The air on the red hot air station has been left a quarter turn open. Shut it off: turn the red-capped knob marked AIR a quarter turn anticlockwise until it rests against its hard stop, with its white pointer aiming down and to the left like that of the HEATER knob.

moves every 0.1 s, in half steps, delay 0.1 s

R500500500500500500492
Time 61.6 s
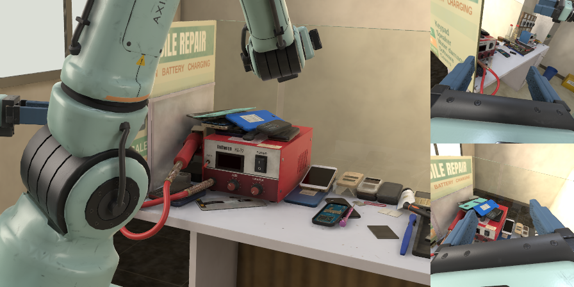C515 R530525494516507598593465487094e493473385 L434558504598507520521492402094e367483469

R497510505497500503500
R493524511491500510484
R488546521483498518500
R480568530475496527477
R476586535470496535500
R471598539467496539492
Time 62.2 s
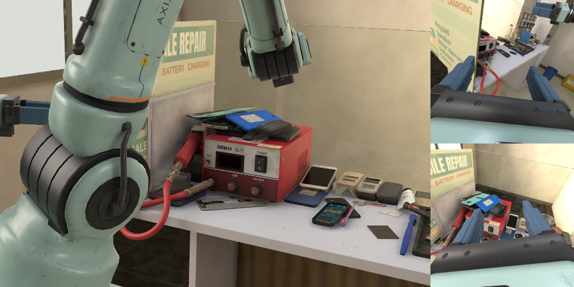C515 R529530496515515598595471490071e494474387 L433558504598507520521492402094e367483469

R469604540465498541500
R467606539466498543492
R465608539466500543500
R465610539468502544492
R463612540468504544500
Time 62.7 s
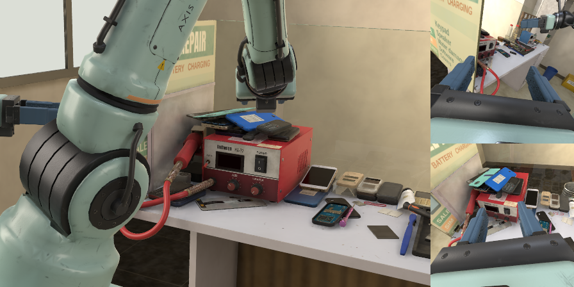C515 R523549504506538592600496496055e502477396 L434558504598507520521492402094e367483469

R463614542468508544493
R464616544468510544500
R465618546470514542492
R466620549470516542500
R466620556469520540500
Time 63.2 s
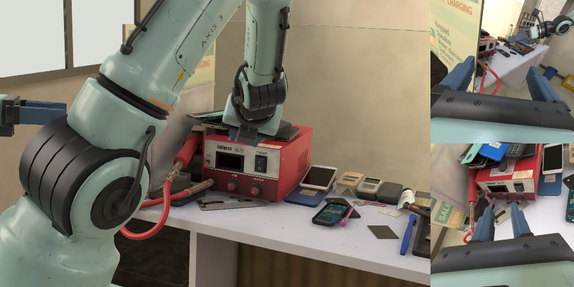C515 R517570512496557582597523489032e511485410 L434558504598507520521492402094e367483469

R473618564468522538500
R479614570466524537500
R486600570468524532500
R494580563473520526500
R497552547480516517500
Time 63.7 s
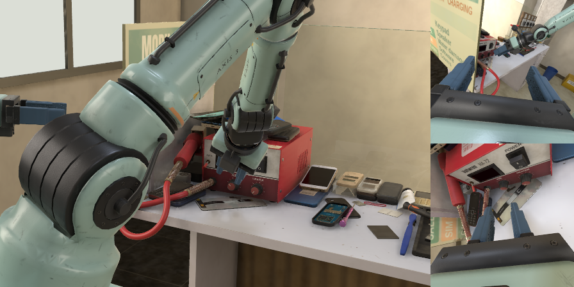C515 R512592524491571570586541469032e518499428 L434558504598507520521492403094e367483469

R501528529
hold
hold
hold
hold
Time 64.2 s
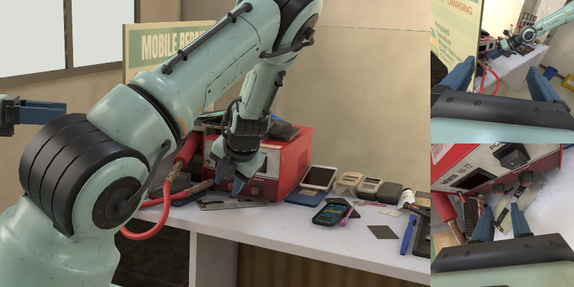C515 R511599530490576564580545460032e520507434 L433558504598507520521492402094e367483469

R501502504
R502510518
R506520536500498500500
R507526546
R510526547
R507522540
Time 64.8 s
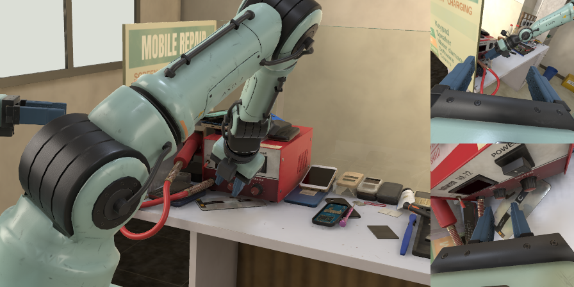C515 R512601534489576564580545460032e521511436 L433558504598507520521492402094e367483469

R504518530
hold
hold
R501502504
R501500502500498500482
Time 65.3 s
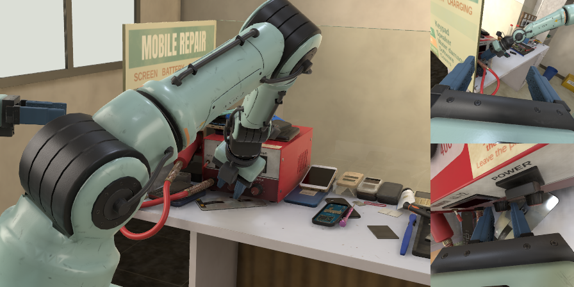C515 R513604539489576564580545461032e522517440 L434558504598507520521492402094e367483469

hold
hold
hold
R500500500502500499492
hold
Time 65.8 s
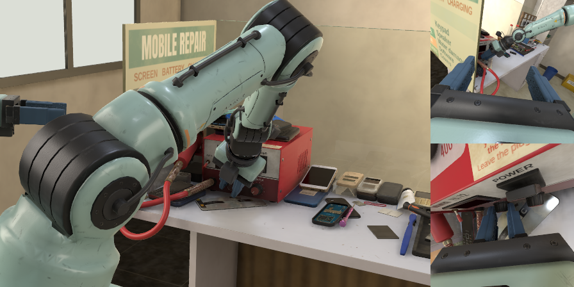C515 R513604539489576564581545461021e522518440 L433558504598507520521492402094e367483469

hold
hold
hold
R500502500494500489500
R502502499489500479500
R502502499482500466500
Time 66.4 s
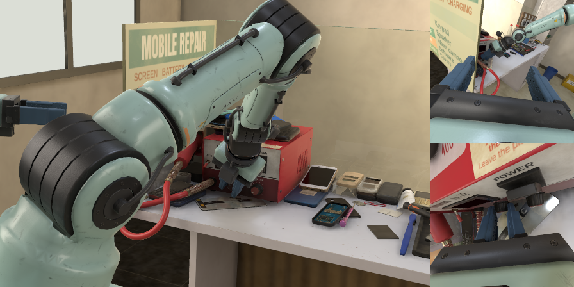C515 R513604539490577564581543461021e522517440 L434558504598507520521492402094e367483469

R502502499479500456500e390448556
R502502499476500453500
R504502499475500449500
R504502499475500449500e386482551
R504502499475500449500
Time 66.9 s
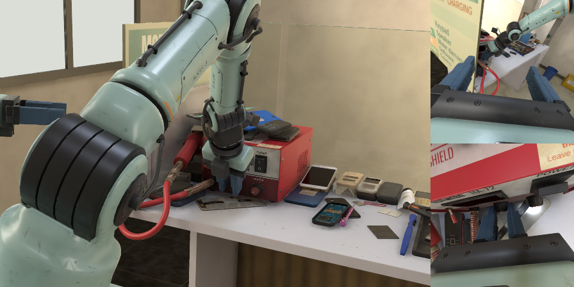C515 R513604539514584553589512457021e503508450 L433558504598507520521492402094e367483469

R504502499475500449500
R504502499475500449500
R504502499475500451500
R504500499477500457500
R502500499482500464500
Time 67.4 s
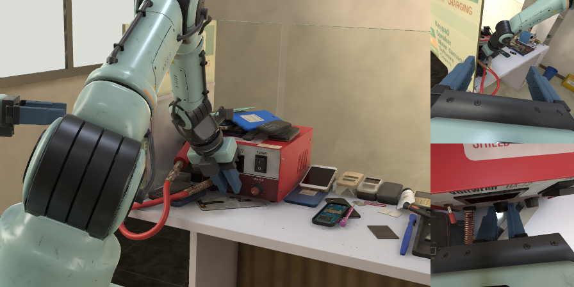C515 R514604539542582539587476458021e484508458 L433558504598507520521492402094e367483469

R502500499487500473510e456520519
R502500499492500484509
hold
hold
R500500500499500498500
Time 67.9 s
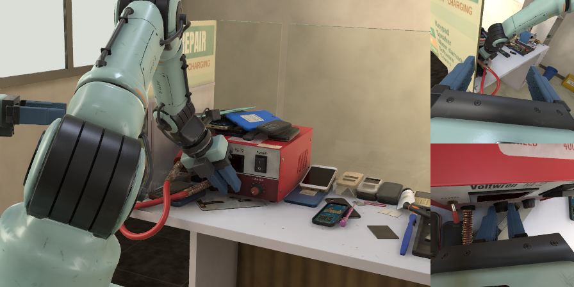C515 R514604539553578533583461460021e476512461 L433558504598507520521492402094e367483469

hold
R498502501501500502500
R498502501506500511500
R498502501510500522500
R500502500515500533500
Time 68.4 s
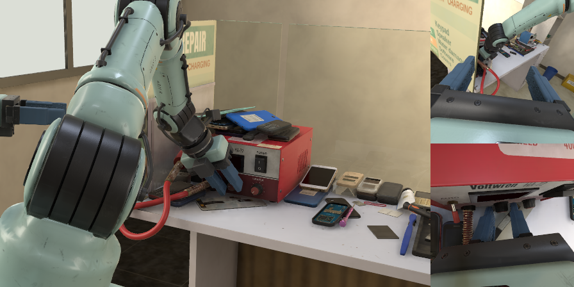C515 R514604539552578534583462459030e476512461 L433558504598507520521492402094e367483469

R498502501520500542500
R498500501525500549500
R496500501525500551500
R496500501526498552500
R496498501526498552500
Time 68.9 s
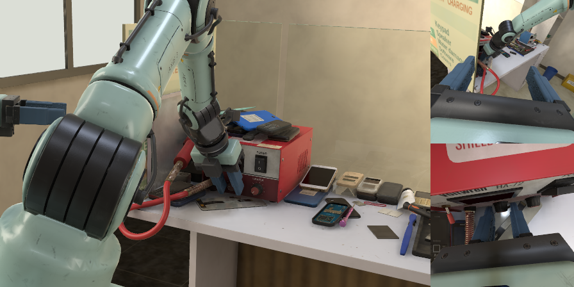C515 R514605539529585545590492456030e488507456 L433558504598507520521492402094e367483469

R497498503526500552500
R499498503525500551500
R499496503525500549500
R499496503521500544500
R501494502518500536500
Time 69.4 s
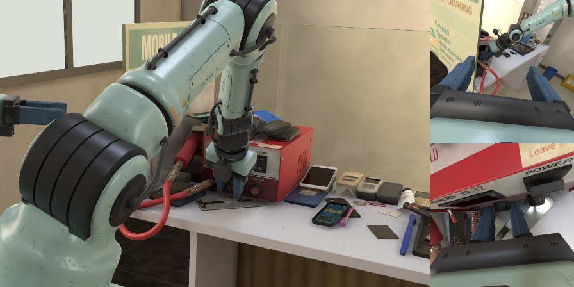C515 R513605539501581558586528458030e508510448 L433558504598507520521492402094e367483469

R501494502513500527500
R500496500510500518500
R500498500
hold
R500500500501500502484
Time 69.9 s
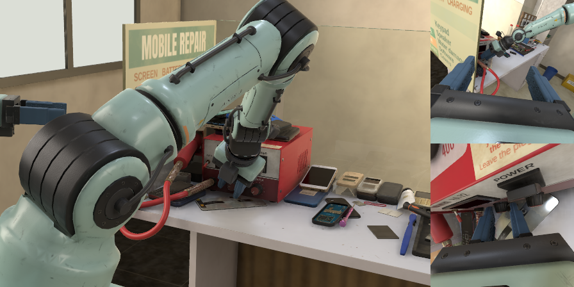C515 R513604539490576564581544461030e521516441 L434558504598507520521492402094e367483469

hold
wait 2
R500502500499500498493
R500502500494500489500
R500504500489500479500
R502504499482500466500
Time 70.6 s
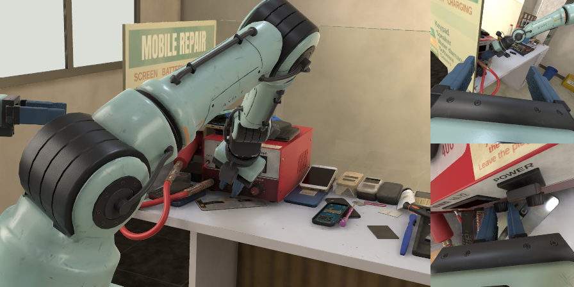C515 R513604539490576564581544461021e521516441 L434558504598507520521492402094e367483469

R501504497480500458500
R501504497476500453500
R501504497475498451500
R503504497473498450500e386484549
R503502497473498450500
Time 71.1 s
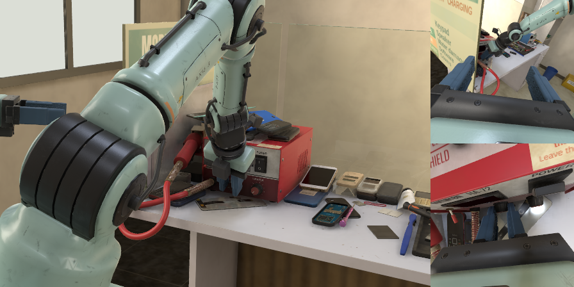C515 R513604539511583554589516457021e502508450 L433558504598507520521492402094e367483469

R504502499473500450500
R504502499475500449500
R504502499475500451500
R504502499478500455500
R502502499482500464500
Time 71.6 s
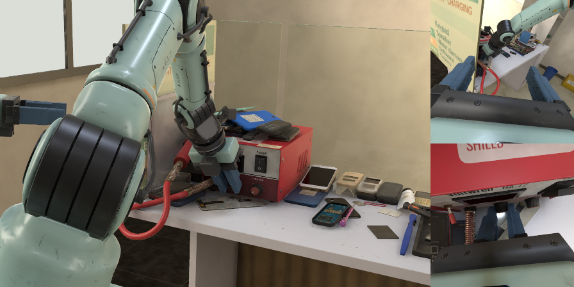C515 R514604539539583541588480457021e483508458 L433558504598507520521492402094e367483469

R502500499487500473500
R502500499490500482500
hold
hold
R500500500
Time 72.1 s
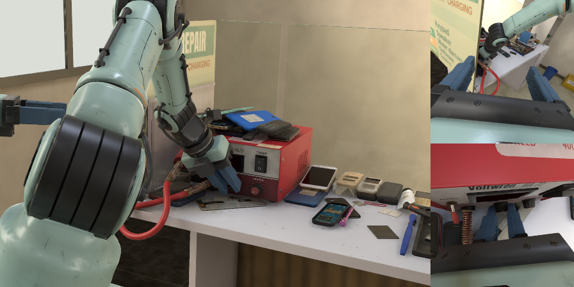C515 R514604539553578533583461459021e476512461 L433558504598507520521492402094e367483469

hold
hold
R500500500499498498511
hold
hold
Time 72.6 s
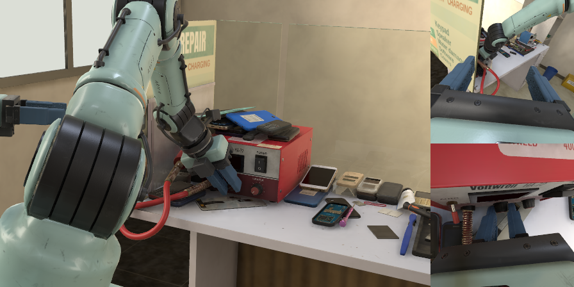C515 R514604539553578533583460460033e475512461 L434558504598507520521492402094e367483469

hold
R494494496503500501500
R486484490504500507500
R477464476511500515500
R470448460516500524500
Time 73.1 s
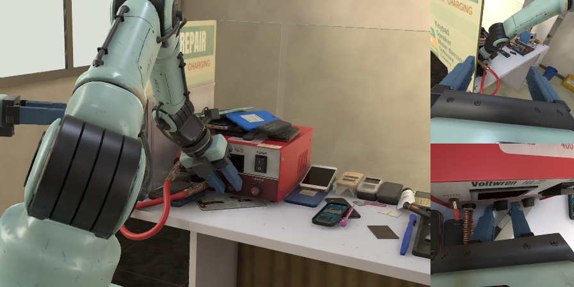C515 R513603538552578534583462460032e475511461 L434558504598507520521492402094e367483469

R466436442520500529523
R466432429522498533500
R468432422522498535532
R470432417525498536500
R472438423522498533512
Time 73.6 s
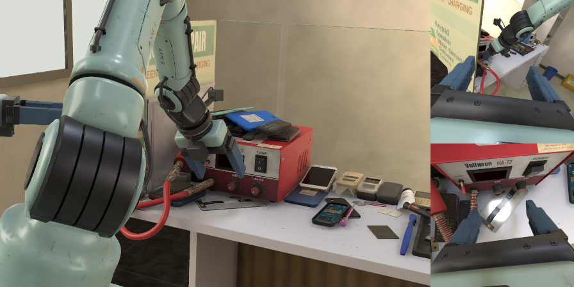C515 R507591527537581545589484457082e477494448 L433558504598507520521492402094e367483469

R475448432518498528500
R482464451511500521500
R488478470
hold
hold
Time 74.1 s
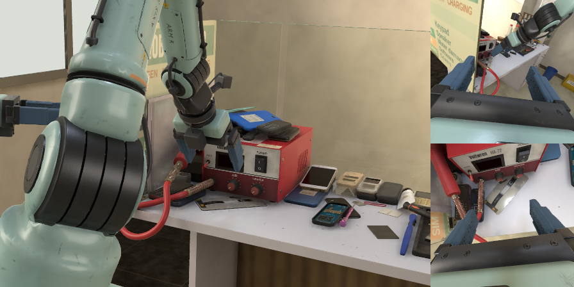C515 R503582517524581554590502457094e481483433 L434558504598507520521492402094e367483469

hold
hold
hold
hold
hold
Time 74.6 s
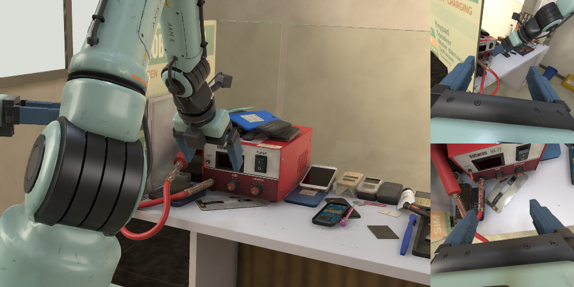C515 R503582516524581554590503457094e481482432 L434558504598507520521492402094e367483469

hold
hold
hold
hold
hold
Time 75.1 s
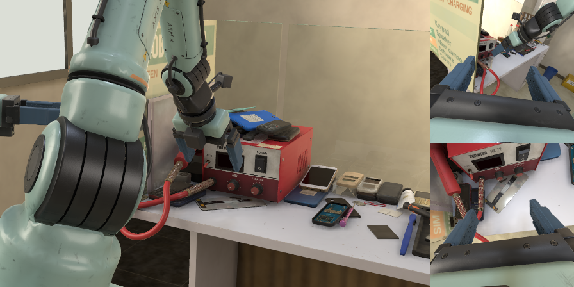C515 R503582516524581554590503457094e481482432 L434558504598507520521492402094e367483469

done
